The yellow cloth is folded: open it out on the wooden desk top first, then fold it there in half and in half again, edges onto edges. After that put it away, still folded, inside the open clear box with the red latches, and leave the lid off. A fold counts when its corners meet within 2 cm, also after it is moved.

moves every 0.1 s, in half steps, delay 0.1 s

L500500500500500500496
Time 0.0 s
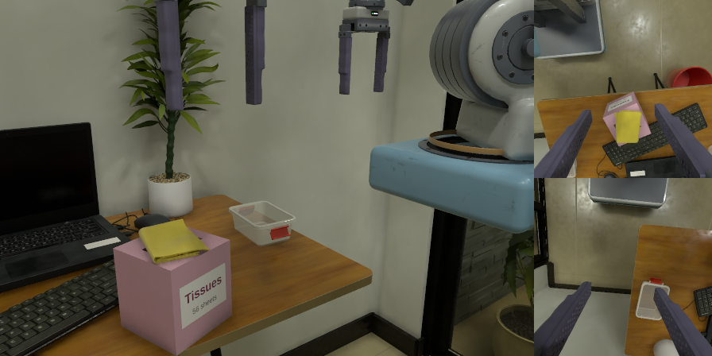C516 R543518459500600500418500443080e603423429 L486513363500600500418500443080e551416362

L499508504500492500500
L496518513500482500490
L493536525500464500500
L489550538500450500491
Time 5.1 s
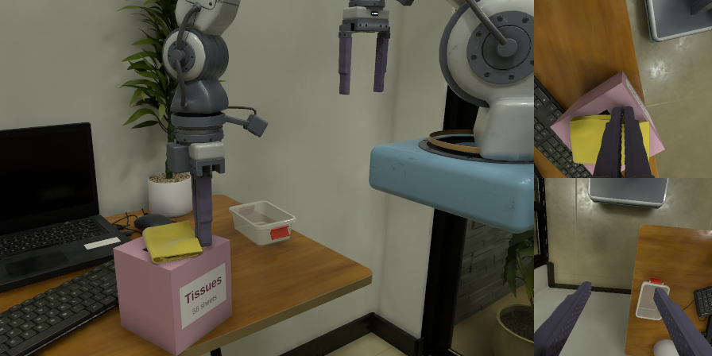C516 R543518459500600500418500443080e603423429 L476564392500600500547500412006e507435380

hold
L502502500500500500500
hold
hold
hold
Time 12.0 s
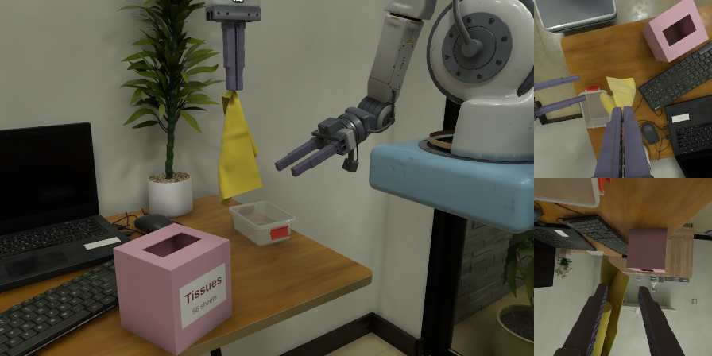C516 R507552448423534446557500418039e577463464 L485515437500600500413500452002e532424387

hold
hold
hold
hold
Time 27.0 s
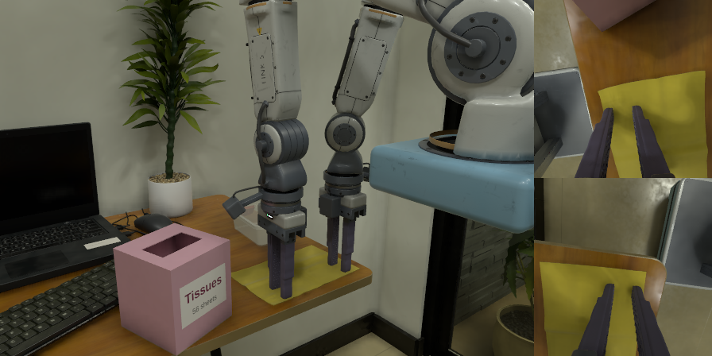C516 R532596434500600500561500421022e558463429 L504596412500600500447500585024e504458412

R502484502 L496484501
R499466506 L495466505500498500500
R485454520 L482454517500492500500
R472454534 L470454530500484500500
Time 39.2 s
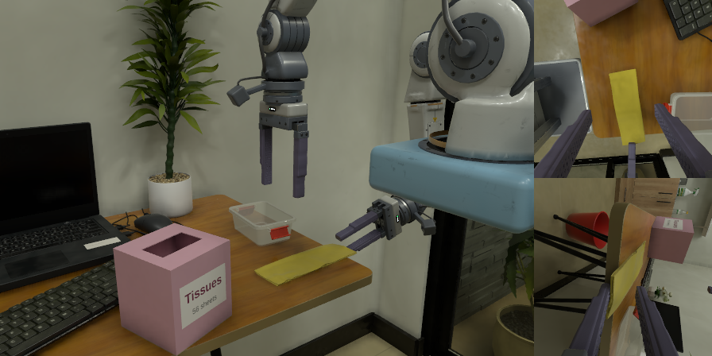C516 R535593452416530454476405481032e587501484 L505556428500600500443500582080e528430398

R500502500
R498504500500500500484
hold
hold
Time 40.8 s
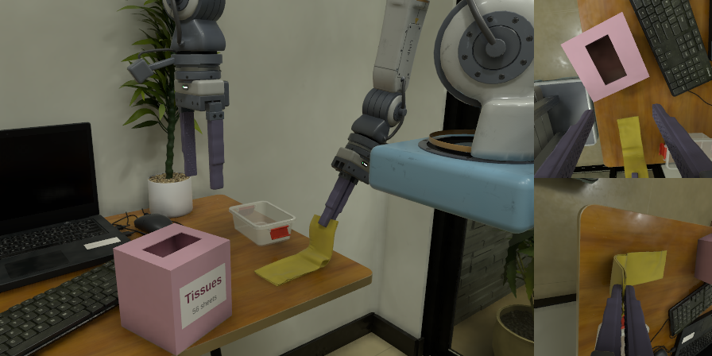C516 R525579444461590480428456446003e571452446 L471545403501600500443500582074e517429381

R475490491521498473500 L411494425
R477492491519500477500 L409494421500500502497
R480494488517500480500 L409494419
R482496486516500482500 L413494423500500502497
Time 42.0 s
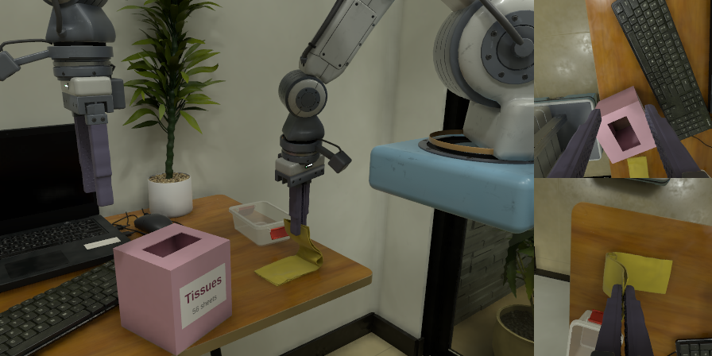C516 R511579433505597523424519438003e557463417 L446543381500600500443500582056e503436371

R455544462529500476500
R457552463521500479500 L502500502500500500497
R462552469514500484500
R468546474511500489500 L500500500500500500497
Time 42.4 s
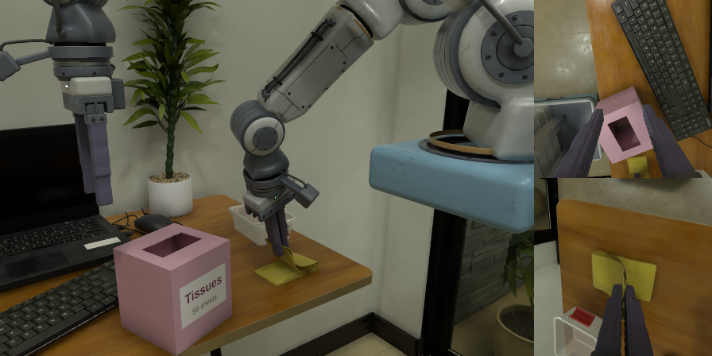C516 R503587427518591536428537442003e550484408 L446544381500600500443500582050e503436371

R480530483
L500500500500500500497
R496506497
L502498500500500500497
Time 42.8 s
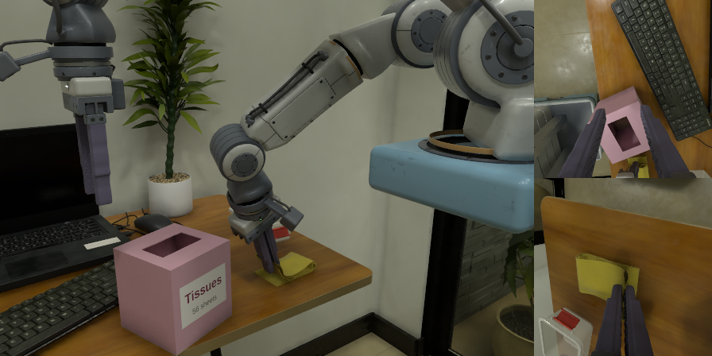C516 R501591425520590539429541443003e550493406 L446544381500600500443500582044e503436371

L500498500
hold
L500500500
R500500500500500498510
R500500500500500498509
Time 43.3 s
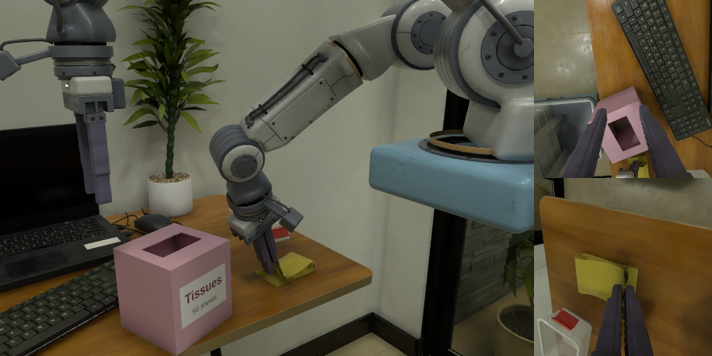C516 R501591424520590539429540443003e550494406 L446543381500600500443500582041e503436371

hold
R500498500500500500500
R500498500500500500510
hold
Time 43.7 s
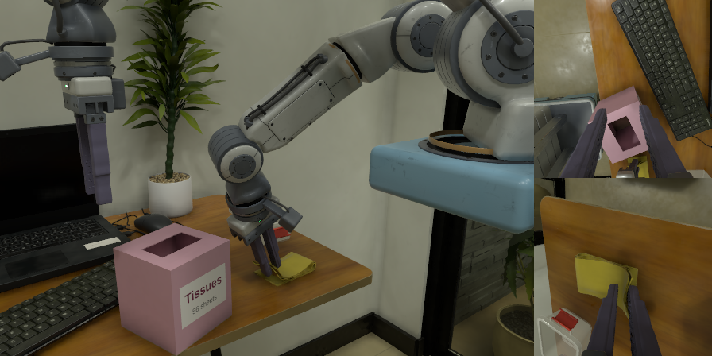C516 R501591424521590539429541442012e549494406 L446543381500600500443500582041e503436371

R498498498500500500509
R495488493
R490474485500500502504
R489458481493500505500
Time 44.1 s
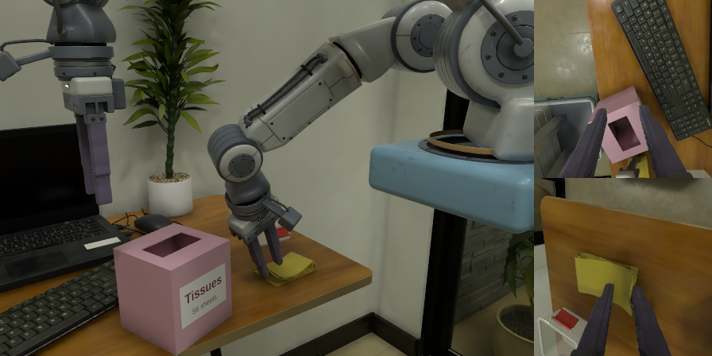C516 R500590424521590539429541442027e550494405 L446544381500600500443500582041e503436371

R492446483483502510511
R504444497470502516500
R516446514458504522515
R530460532455504524500
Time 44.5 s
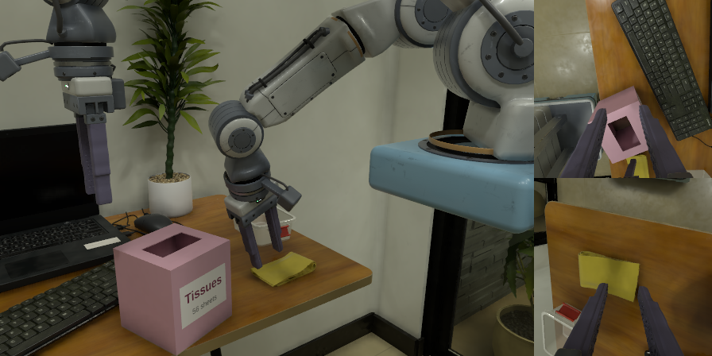C516 R499582422515595529427530439051e552478410 L446544381500600500443500582041e503436371

R540474545459506524507
R540486545466504521500
R534492540474504516500
R522494525483502510500
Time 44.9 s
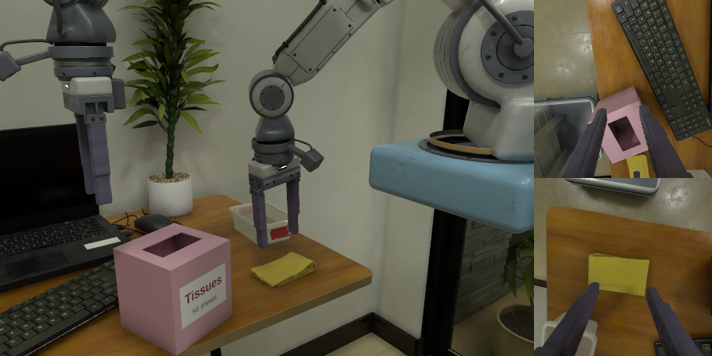C516 R505578428503600506423506437060e557463421 L446543381500600500443500582041e503436371

R512498515
hold
R502500502
hold
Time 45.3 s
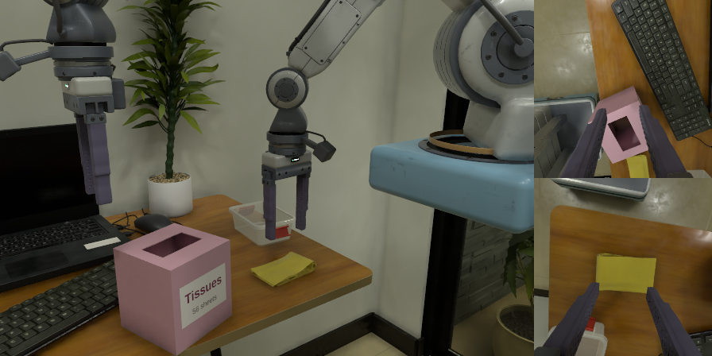C516 R507577431500600500422500437060e559461424 L446543381500600500443500582041e503436371

hold
R500516498
R497534496
R497554496
R496564497
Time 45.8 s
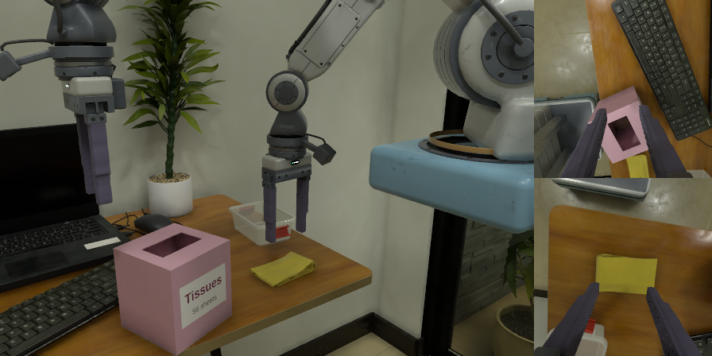C516 R507580431500600500422500437060e557464424 L446543381500600500443500582041e503436371

R497564496
R500558498
R500548498
R500540500
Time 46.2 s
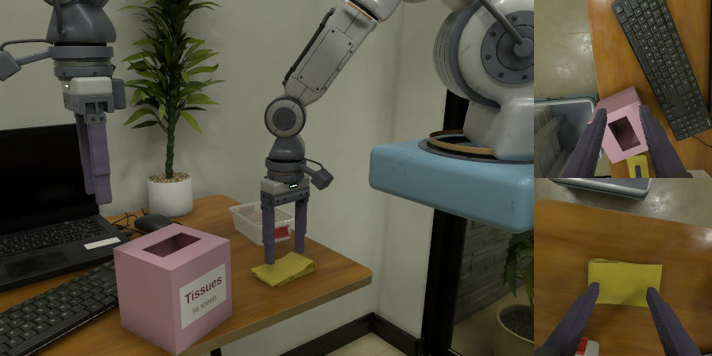C516 R507591430500600500422500437060e554472424 L446543381500600500443500582041e503436371

R500526500
hold
hold
R500504500498500500497
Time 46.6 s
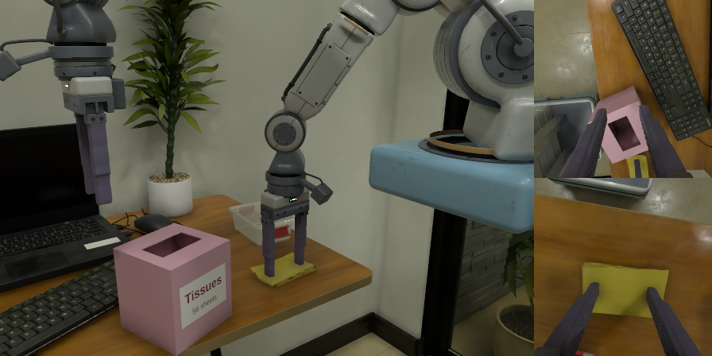C516 R507594430500600500422500437060e553474424 L446543381500600500443500582041e503436371

hold
R500504500500500500497
hold
R502502500500500500497
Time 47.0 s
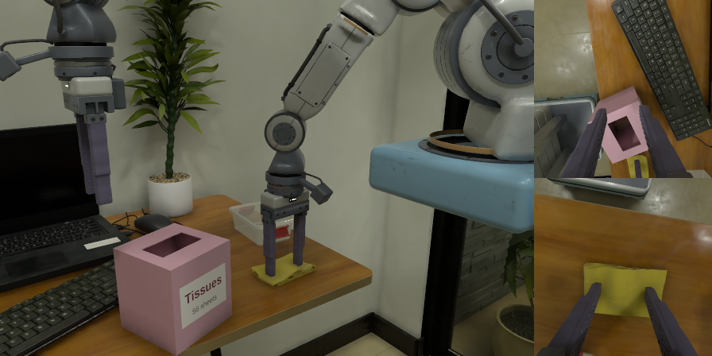C516 R507594430500600500422500437055e553474424 L446543381500600500443500582041e503436371

hold
R502502500500500500497
hold
R500504500500500500497
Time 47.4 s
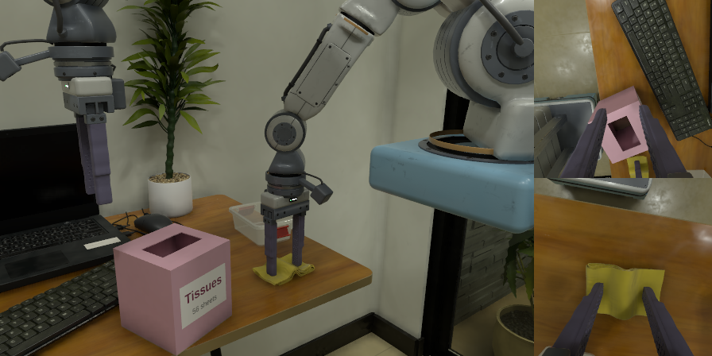C516 R507594430500600500422500437050e553474424 L446544381500600500443500582041e503436371

hold
R502504500500500500497
hold
R502502500500500500497
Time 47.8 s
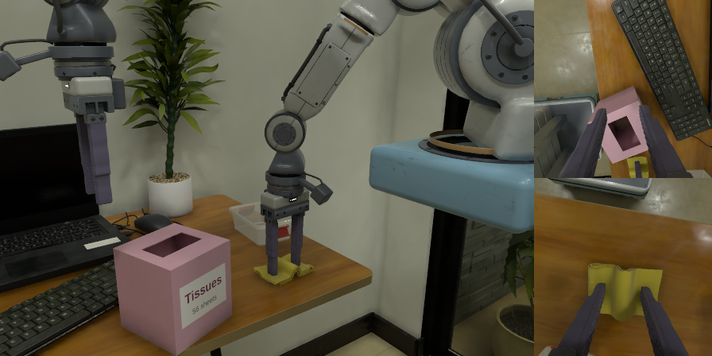C516 R507594430500600500422500437044e553474424 L446543381500600500443500582041e503436371

hold
R502504500500500498497
hold
R502504500500500500497
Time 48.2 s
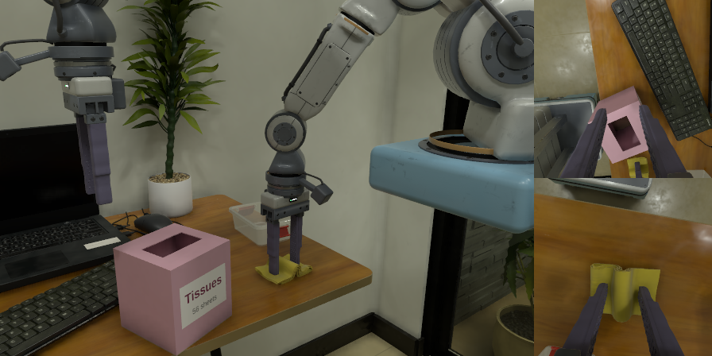C516 R507594430500600500422500437039e553474424 L446543381500600500443500582041e503436371

hold
R500502500500500500497
hold
R502504500498500500497
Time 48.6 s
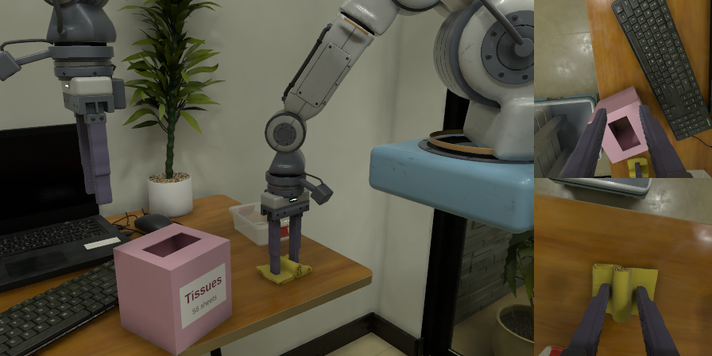C516 R507594430500600500422500437033e553474424 L446543381500600500443500582041e503436371

hold
R502504500500500500497
hold
R502502500500500498497
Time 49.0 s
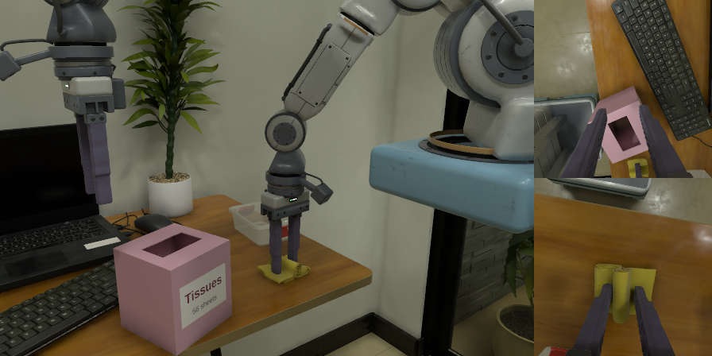C516 R507594430500600500422500437028e553474424 L446543381500600500443500582041e503436371

hold
hold
hold
hold
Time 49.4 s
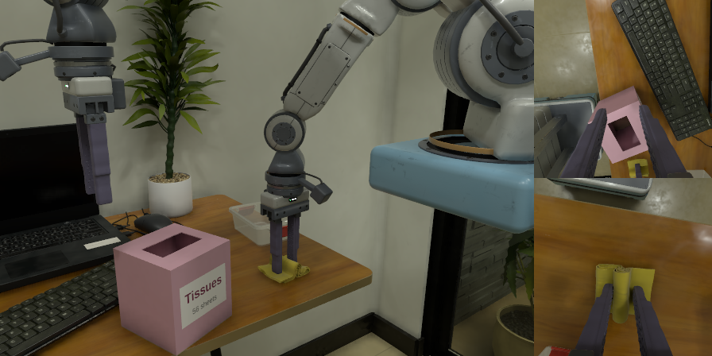C516 R507594430500600500422500437025e553474424 L446543381500600500443500582041e503436371

R500504500500500500497
hold
R500504500500500500497
hold
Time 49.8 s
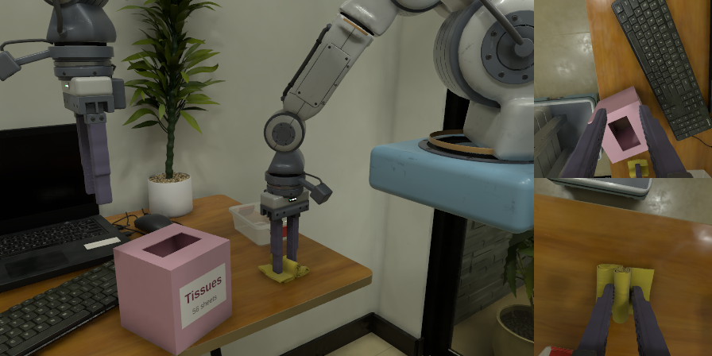C516 R507594430500600500422500437020e553474424 L446543381500600500443500582041e503436371

R502504500500500500497
hold
R502502500500500500497
hold
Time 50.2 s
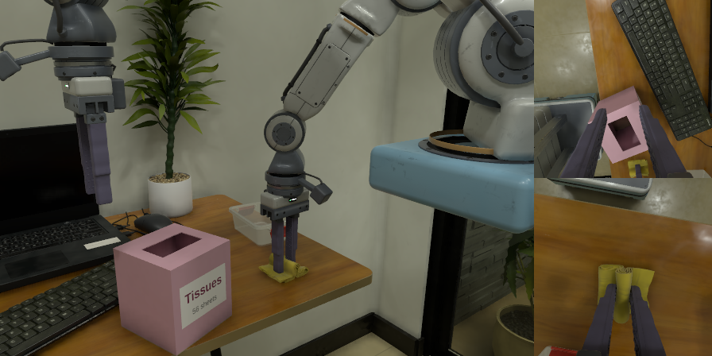C516 R507594430500600500422500437015e553474424 L446543381500600500443500582041e503436371

R502504500500500500497
hold
R500504500500500500497
hold
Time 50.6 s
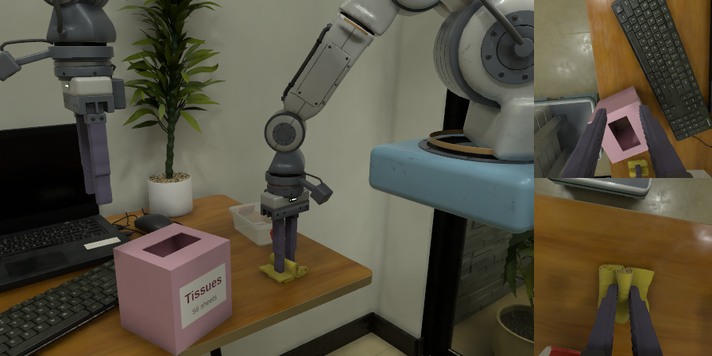C516 R507594430500600500422500437013e553474424 L446543381500600500443500582041e503436371

hold
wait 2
R502484500
R502462500
R500434500
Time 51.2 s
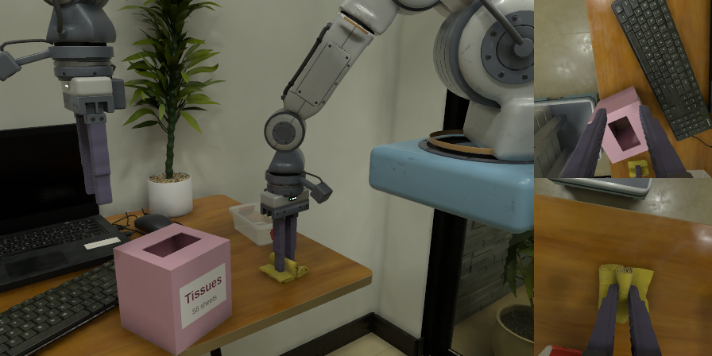C516 R507592430500600500422500437012e554473424 L446544381500600500443500582041e503436371

R500416502500498500500
R498406512500488500500
R495412527500476500500
R490436548500458500500
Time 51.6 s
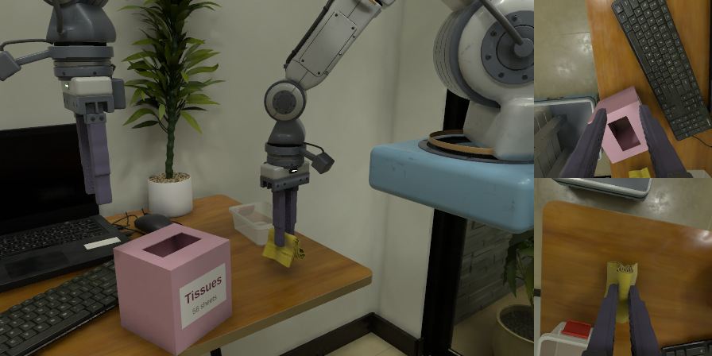C516 R506578432500600500426500433012e558463425 L446543381500600500443500582041e503436371

R486464564500444498500
R483486573500434498500
R484496579500430500500
R484500579500428500500
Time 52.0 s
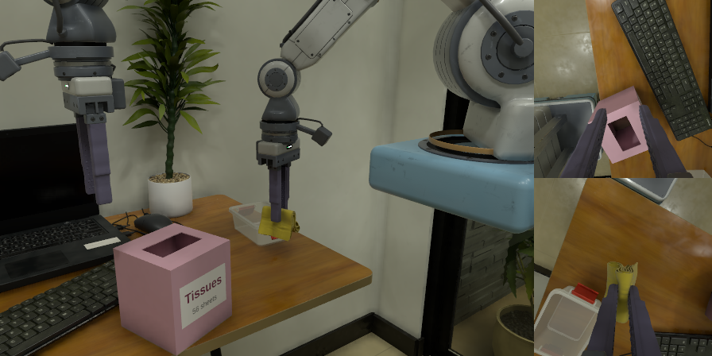C516 R504574443500600500453500412012e559463431 L446543381500600500443500582041e503436371

R484500579500428500500
R482502579500428500500
R482502581500428500500
R482502581500428500500
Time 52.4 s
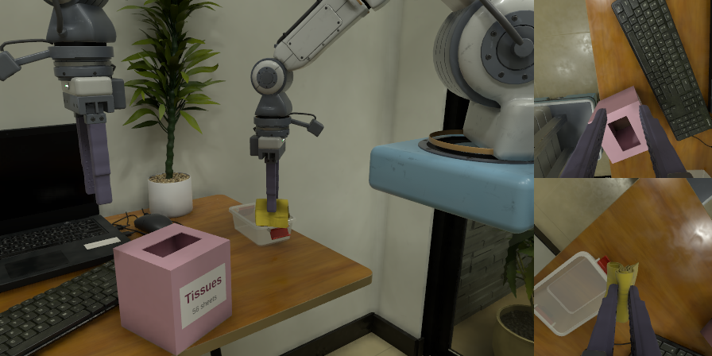C516 R501574456500600500492500400012e558469438 L446543381500600500443500582041e503436371

R484502579502428502500
R484500579502428502500
R484500575500430500500
R486502564500440500500
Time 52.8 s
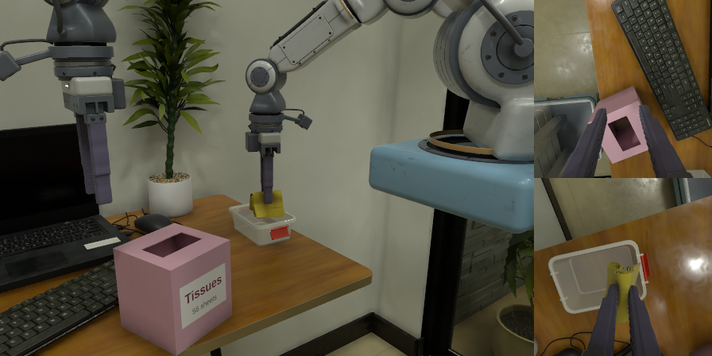C516 R498574469500600500532500405012e558476444 L446543381500600500443500582041e503436371

R488502550500454500500
R494500531500472500500
hold
hold
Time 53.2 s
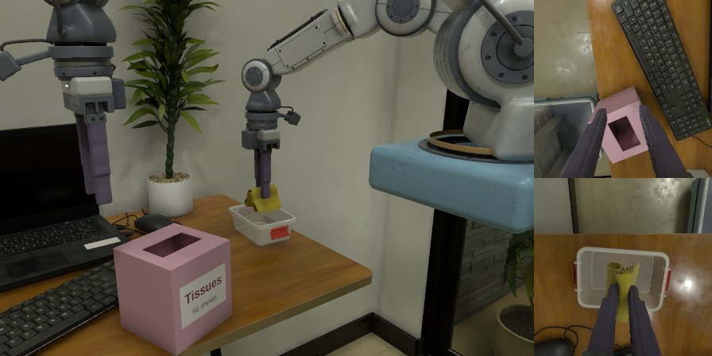C516 R496574476500600500551499414012e558482448 L446543381500600500443500582041e503436371

R500500500502498502500
R500500500
hold
R498498500500500500500
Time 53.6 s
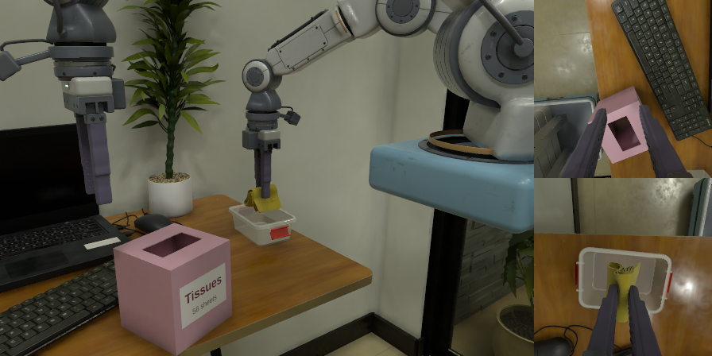C516 R496574476500600501551501414012e558482448 L446543381500600500443500582041e503436371

R500500500
hold
hold
R501514496
R503528490
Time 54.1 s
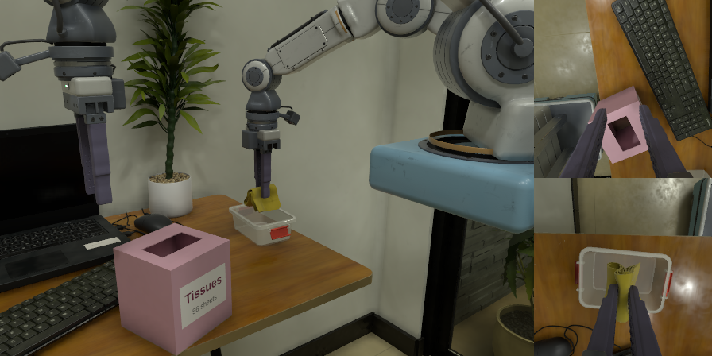C516 R496574476500600500551500414012e558482448 L446543381500600500443500582041e503436371

R502544488
R502552488500502500500
R501556494
R500554498
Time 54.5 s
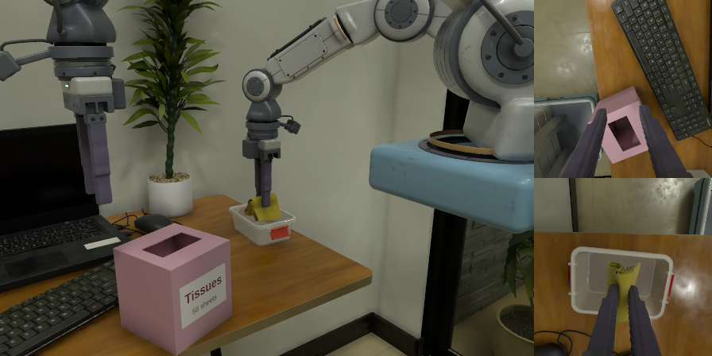C516 R497581474500600500551500414012e557486447 L446543381500600500443500582041e503436371

R499550504
R495546509
R495542509
R497538506
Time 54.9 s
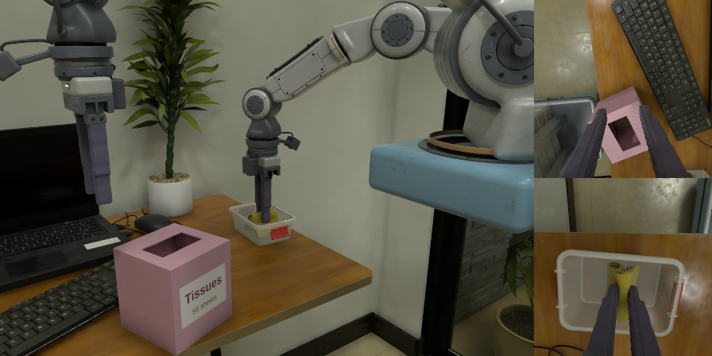C516 R496590474500600500550500414012e556494448 L446543381500600500443500582041e503436371

hold
R500512502
R500504500
hold
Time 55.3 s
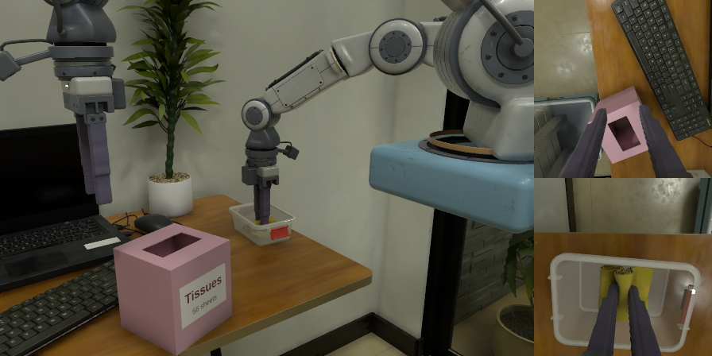C516 R496593475500600500550500414012e556497448 L446543381500600500443500582041e503436371

hold
R500502500500500500520
hold
hold
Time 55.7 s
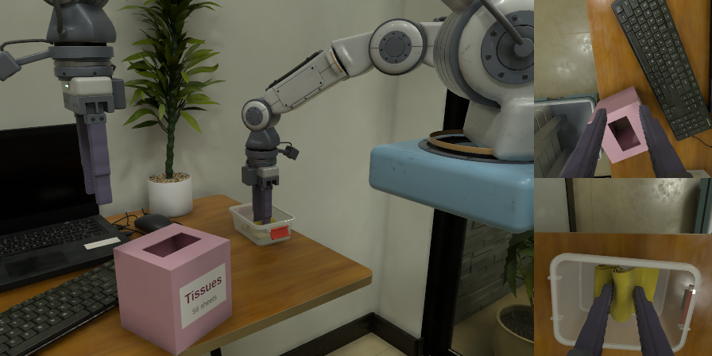C516 R496594475500600500550500414032e556498448 L446544381500600500443500582041e503436371

hold
R502502500500500500514
hold
hold
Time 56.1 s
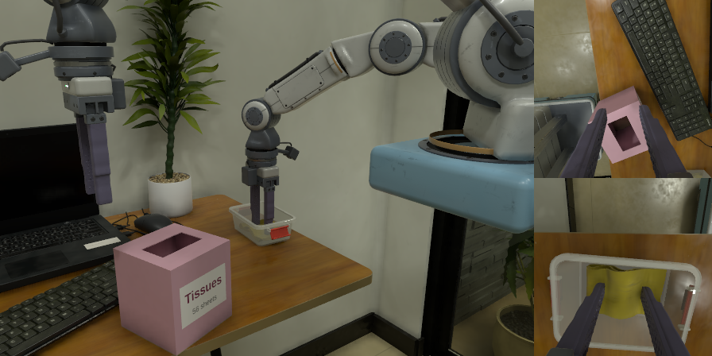C516 R496594475500600500550500414046e556497448 L446543381500600500443500582041e503436371

hold
R500500500500500500514
hold
hold
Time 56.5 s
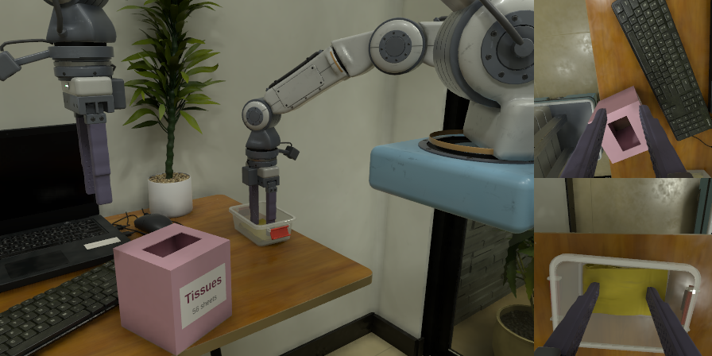C516 R496593475500600500550500414060e556497448 L446543381500600500443500582041e503436371

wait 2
R500502500
R500492500
R500476500
R500452500
R500432500
R500414500
